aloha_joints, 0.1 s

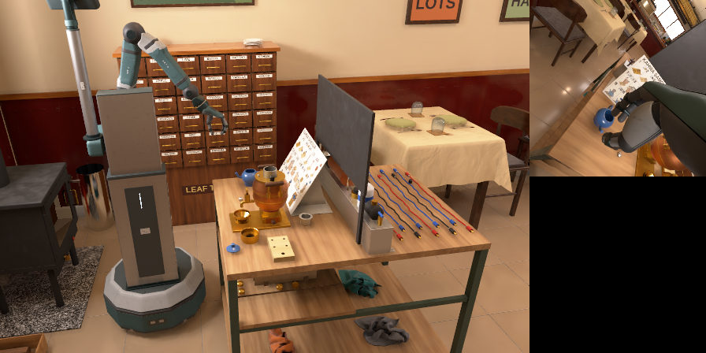R joints 105 5 140 -3 -10, -37 -404 264, -11 1 -99, -12 -99 0, 32, tips 15 24 124, 22 71 125, 4 71 125. Torso joints 703. Base. Camera -2047 -165 974, 88 -21 -43, -24 -97 -1
[1.831, 0.089, 2.440, -0.046, -0.176, 0.33, 0.015, 0.024, 0.124, 0.022, 0.071, 0.125, 0.004, 0.071, 0.125, 0.703, 0.000, 0.000, 0.000]

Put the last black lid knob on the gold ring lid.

[1.827, 0.089, 2.441, -0.046, -0.173, 0.33, 0.015, 0.023, 0.124, 0.021, 0.071, 0.125, 0.004, 0.071, 0.125, 0.703, 0.005, 0.000, -0.016]
